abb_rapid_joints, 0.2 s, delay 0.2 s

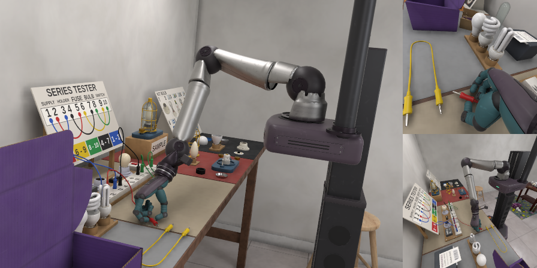R joints 15 83 38 102 -29 -8 -23, 422 263 1, -27 24 -93, 66 75 0, 9, tips 17 30 107, 18 65 108, 6 43 75, -10 40 66, -22 39 59. Torso joints 809. Base. Camera 14 1291 506, 26 -94 -21, -95 -29 9
MoveAbsJ [15.5,82.8,37.7,102.4,-29.4,-8.5,-23.4], vmax, fine, tool0;
g_MoveTo 9.4;
Set_thumb [17.2,29.7,106.6];
Set_index [17.7,64.7,107.5];
Set_middle [6.3,43.4,74.7];
Set_ring [-10.0,40.3,66.4];
Set_little [-21.6,39.4,59.2];
Set_torso [809.0];
Set_base [0.0,0.0,0.0];

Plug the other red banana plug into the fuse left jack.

MoveAbsJ [15.2,83.8,37.4,101.7,-29.7,-8.9,-23.7], vmax, fine, tool0;
g_MoveTo 4.3;
Set_thumb [17.4,34.7,106.2];
Set_index [17.7,59.7,107.5];
Set_middle [5.5,43.9,74.2];
Set_ring [-10.1,40.3,66.0];
Set_little [-21.0,39.1,59.2];
Set_base [0.0,0.2,0.0];
